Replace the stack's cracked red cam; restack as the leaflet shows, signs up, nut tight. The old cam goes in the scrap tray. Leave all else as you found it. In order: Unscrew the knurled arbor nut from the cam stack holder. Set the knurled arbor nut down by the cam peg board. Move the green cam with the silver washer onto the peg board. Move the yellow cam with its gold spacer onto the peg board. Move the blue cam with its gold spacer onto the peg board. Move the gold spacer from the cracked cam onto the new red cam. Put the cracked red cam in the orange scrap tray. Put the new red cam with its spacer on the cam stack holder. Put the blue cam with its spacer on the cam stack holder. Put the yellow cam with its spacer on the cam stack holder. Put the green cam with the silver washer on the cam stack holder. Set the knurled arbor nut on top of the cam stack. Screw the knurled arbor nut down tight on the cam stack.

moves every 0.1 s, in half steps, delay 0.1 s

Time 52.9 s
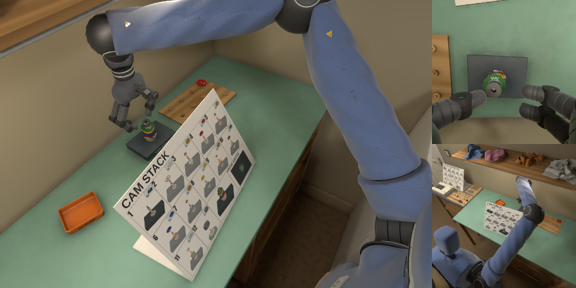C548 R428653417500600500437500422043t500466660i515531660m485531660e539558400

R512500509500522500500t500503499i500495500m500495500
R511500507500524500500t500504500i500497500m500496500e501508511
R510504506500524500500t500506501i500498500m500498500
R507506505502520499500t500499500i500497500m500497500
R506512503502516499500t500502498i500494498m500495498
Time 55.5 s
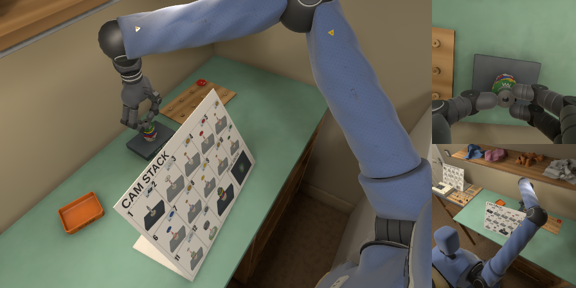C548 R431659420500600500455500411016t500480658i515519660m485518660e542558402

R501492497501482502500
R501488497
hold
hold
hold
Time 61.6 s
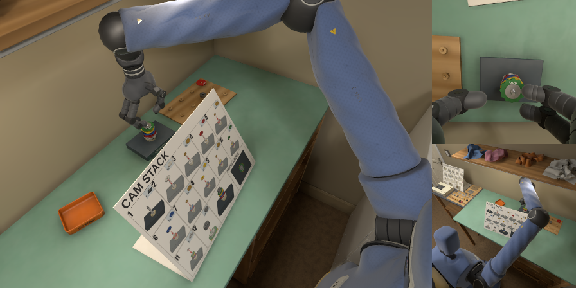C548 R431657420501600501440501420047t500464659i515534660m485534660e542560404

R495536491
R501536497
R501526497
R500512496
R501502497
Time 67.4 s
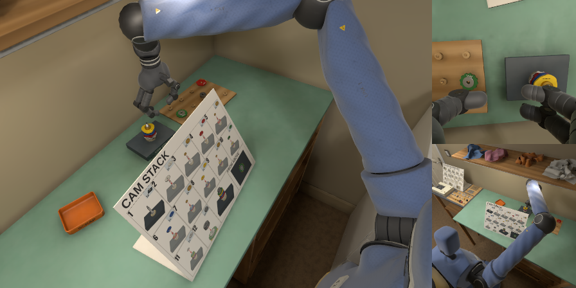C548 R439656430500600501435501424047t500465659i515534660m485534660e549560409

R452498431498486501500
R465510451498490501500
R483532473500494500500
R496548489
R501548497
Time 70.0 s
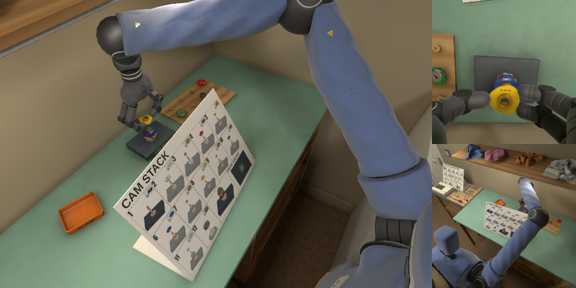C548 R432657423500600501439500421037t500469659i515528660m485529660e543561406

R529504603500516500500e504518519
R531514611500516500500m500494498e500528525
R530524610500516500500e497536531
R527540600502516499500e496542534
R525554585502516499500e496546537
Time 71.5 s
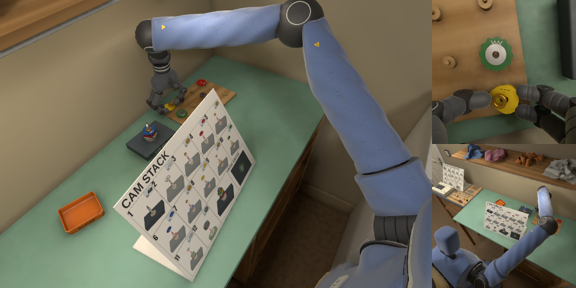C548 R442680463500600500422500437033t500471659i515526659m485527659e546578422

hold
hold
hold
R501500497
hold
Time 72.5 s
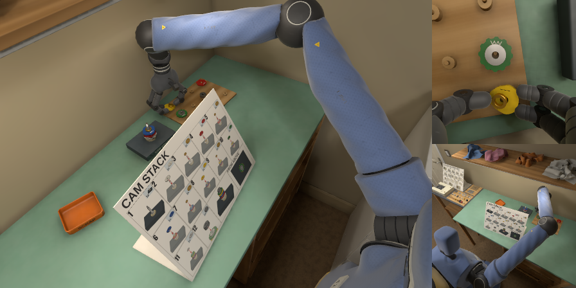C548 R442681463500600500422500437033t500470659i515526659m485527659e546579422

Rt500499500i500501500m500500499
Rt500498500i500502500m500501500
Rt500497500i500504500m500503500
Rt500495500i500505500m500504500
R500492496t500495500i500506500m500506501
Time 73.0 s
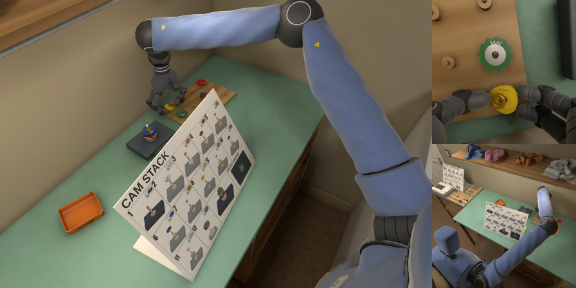C548 R442681463500600500422500437038t500468659i515529660m485529659e546579422

R500486496t500497500m500504501
R501484497
R501486497
Rm500501500
hold
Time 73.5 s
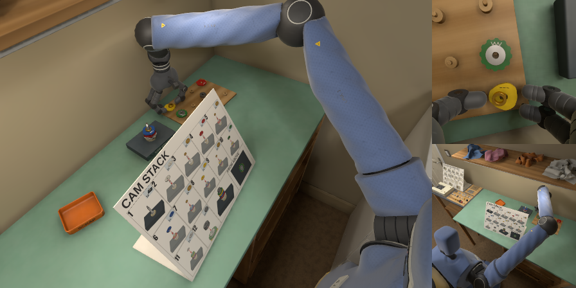C548 R442678463499600500422500437047t500464659i515534660m485533660e546577421

hold
hold
R498496497502486499500
R494496494502472499500
R493494492500466500500
R496496493500468500500e486492487
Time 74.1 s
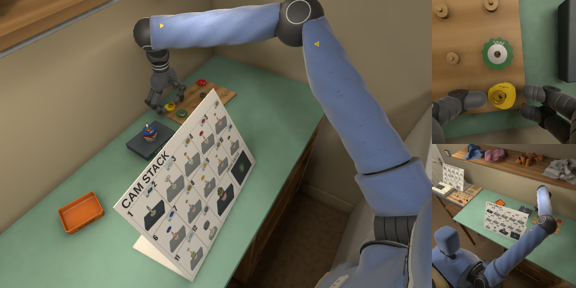C548 R441678462500600500431500427047t500464659i515534660m485534660e545576420

R496496493500480500500e485496490
R494496490500492500500
R494498490
R495498491
R497496490
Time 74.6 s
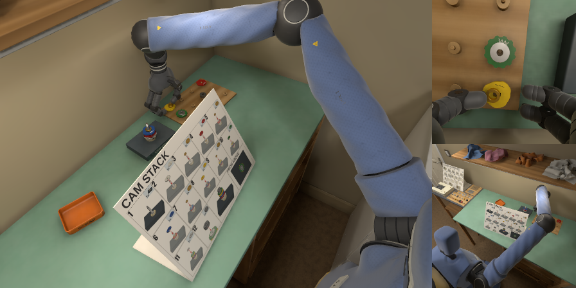C548 R440678461500600500441500419047t500464659i515534660m485534660e543575418

R498496492
R499496494
hold
hold
hold
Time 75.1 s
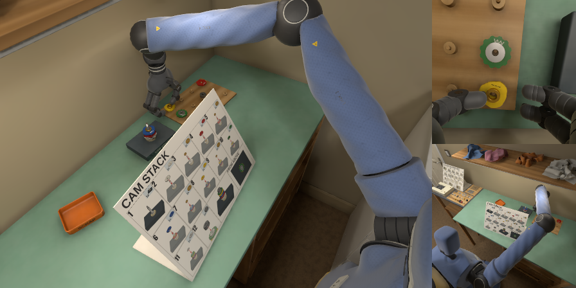C548 R439678460500600500441500419047t500464659i515534660m485534660e543575418

hold
R502494499
R503490501
R503482501
R501470497
R498446488
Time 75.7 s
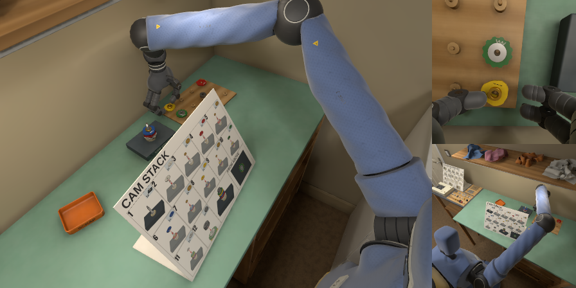C548 R440675460500600500441500419047t500464659i515534660m485534660e543573417

R496426472
R489422444
R482430419e489462460
R477448398e488466463
R478462391e490476471
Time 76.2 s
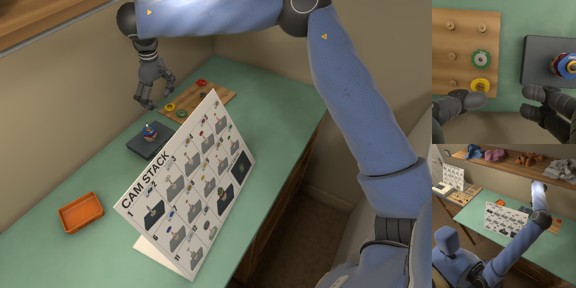C548 R436658444500600501441500419047t500464659i515534660m485534660e543563408

R478478391e488486479
R478488400e486494483
R483500418e486502492
R488512438e488508500
R494526469
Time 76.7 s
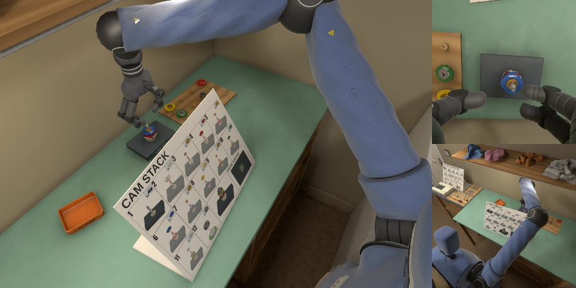C548 R431656420500600501441501419047t500464659i515534660m485534660e542560404

R499540489
R501546497
R501544497
R501536497
R501528497
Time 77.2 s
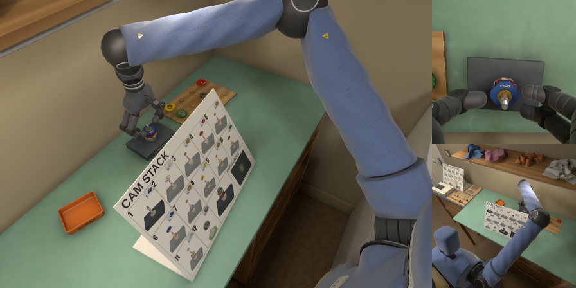C548 R431668419500600500441500419047t500464659i515534660m485534660e541566409

hold
R501502497
hold
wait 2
Rt500503500i500496501m500496500
Rt500504500m500495500
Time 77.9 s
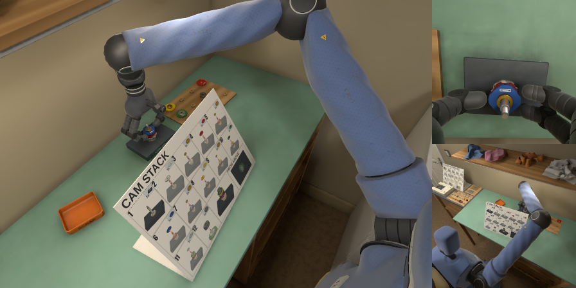C548 R431670419500600500441500419047t500465659i515534660m485534660e541567410

Ri500495500
Rt500506500i500495500m500495500
Rt500501500i500495500m500499500
Ri500499500
Rt500503498i500497498m500497499
Rt500507497i500496498m500495498
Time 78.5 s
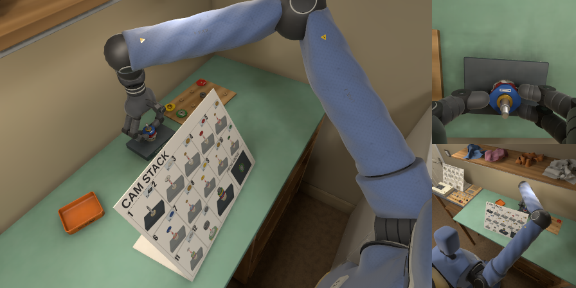C548 R431670419500600500441500419039t500467659i515529661m485530660e541567410

R501496497
R501484497i500495498m500495498
R501472497t500507498e495488487
R500460496
R500454496m500494498
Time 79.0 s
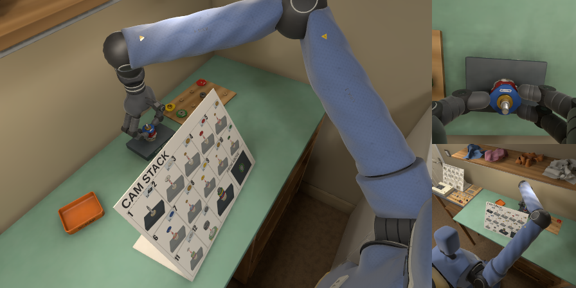C548 R431667419500600500441500419037t500469658i515529660m485529660e542564408

R501454497
R503458501i500494498
R521468513500504500500t500507497
R548478528500510500500
R577492546500514500500e564496535
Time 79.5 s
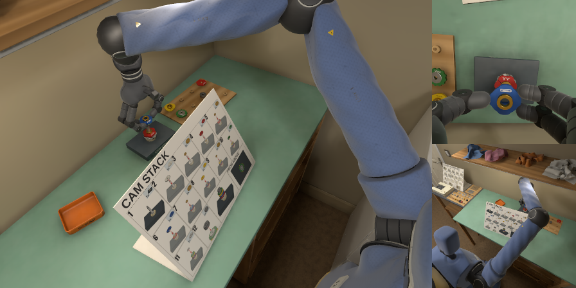C548 R434657421500600500439500421037t500469659i515528660m485529660e547560408

R593502558500514500500e577500544
R599514561500514500500e583510550
R599526561499516498500e582520552
R589540556501516497500e572528551
R577552546501516497500e562534548
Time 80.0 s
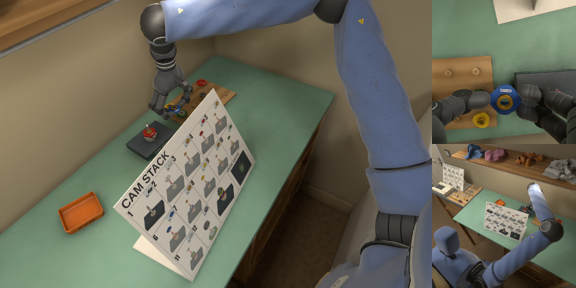C548 R458661437499600500429499430037t500469658i515528660m485529660e570563421

R554562531502514499500e541538541
R530562517500512500500e521538534
R512550505
R502536499
R500526496
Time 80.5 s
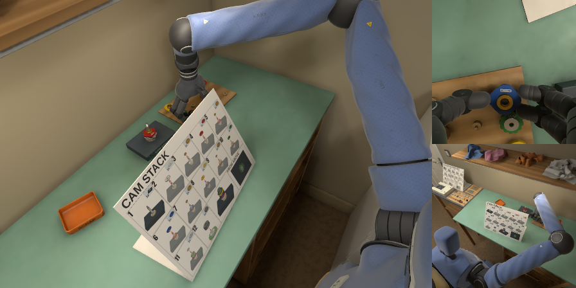C548 R468676444500600500422500437037t500469658i515528660m485529660e577571428

R501522497
R501512497
hold
hold
hold
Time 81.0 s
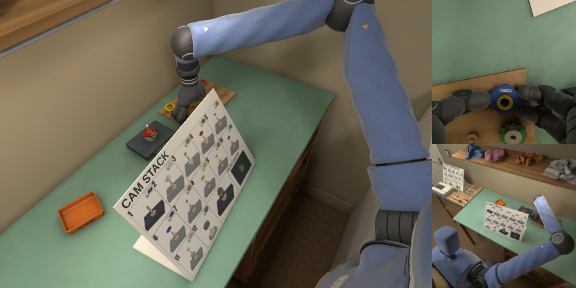C548 R468681444500600500422500437037t500469658i515528660m485529660e577572430

R501498497t500505498i500496499m500495499
R501500497t500502500i500498500m500498500
R501500497t500499500i500501500m500501500
R501500497t500498500i500502500m500502500
Rt500497499i500504499m500504499
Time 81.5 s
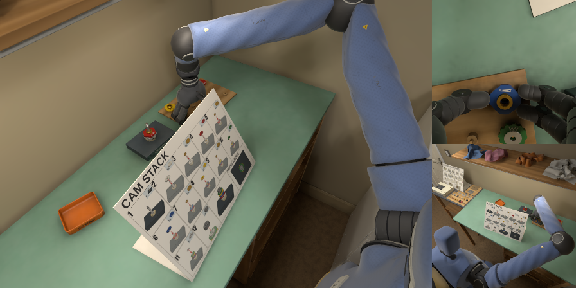C548 R468681444500600500422500437040t500468659i515530660m485530660e577573430

R501496497t500496500i500504500m500504500
R499486498t500497500i500503500
R499476498i500502500
R501466497
R500460496
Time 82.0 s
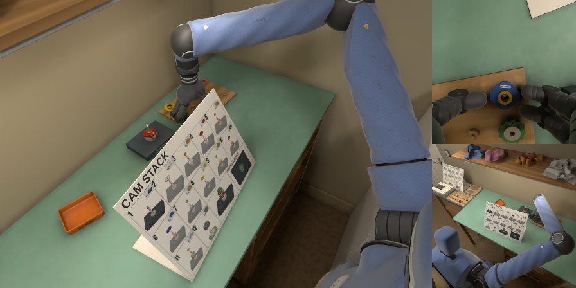C548 R468677444500600500422500437047t500464659i515534660m485534660e577571429

R490442490502496499500e484472477
R473424481502492499500e470460464
R447418463500488500500e447460454
R426432450500486500500e426470450
R408450439502484499500e409478448
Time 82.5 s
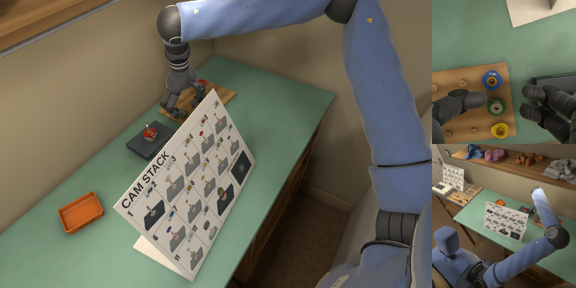C548 R458660437500600500428500431047t500464659i515534660m485534660e568562419

R403464433500482500500e404486448
R404478432500484500500
R410488438500484500500
R427500452500486500500
R447512463501490502500
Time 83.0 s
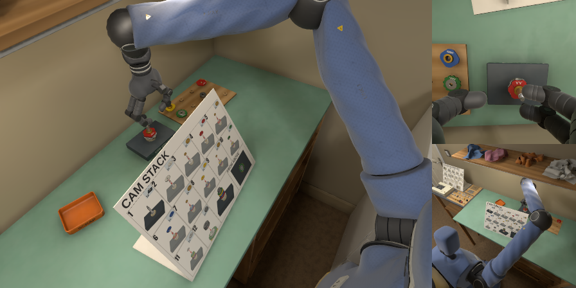C548 R434656422501600500439501421047t500464659i515534660m485534660e544560406

R475532480501494502500
R493546492e490526519
R501548497e499526523
R501540497e498524522
R501522497e498518513
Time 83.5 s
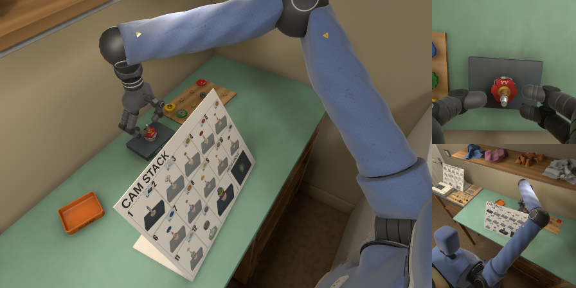C548 R430667419501600500441500419047t500464659i515534660m485534660e541565408

R501504497
hold
hold
Rt500504500i500496500m500496500
R501500497i500495500m500495500
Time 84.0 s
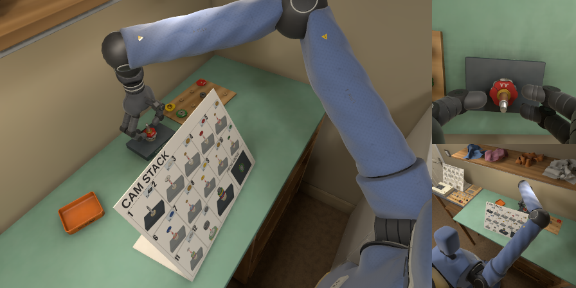C548 R430668419500600500441500419046t500465659i515534660m485533660e541565409

R501502497t500504500m500495500
Rt500506500i500495500m500495500
R499500498i500495500m500495500
Ri500495500m500495500
R501500497t500503500i500495500m500495500
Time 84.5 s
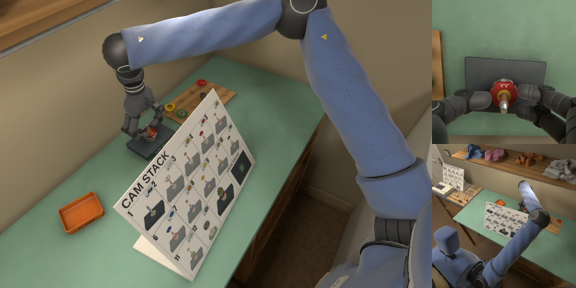C548 R430668419500600500441500419031t500472659i515526660m485526660e541566409

R501502497t500503500i500495500m500495500
R501504497i500495500m500495500
R501504497t500503499i500495500m500495500
Rt500504499i500495500m500495500
R501500497t500504500i500495500m500495500
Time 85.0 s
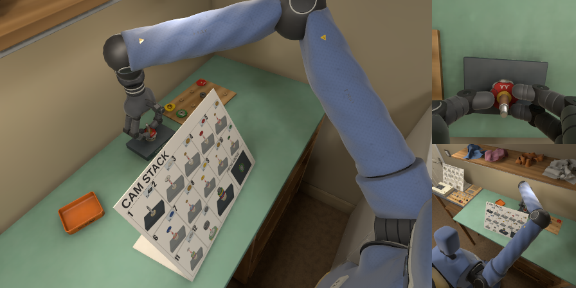C548 R430670419500600500441500419020t500476658i515519660m485519660e541566410

Rt500504500i500495500m500495500
Rt500504500i500495500m500495500
Rt500504500i500495500m500495500
Rt500504500i500495500m500495500
Rt500501499i500499499m500499499
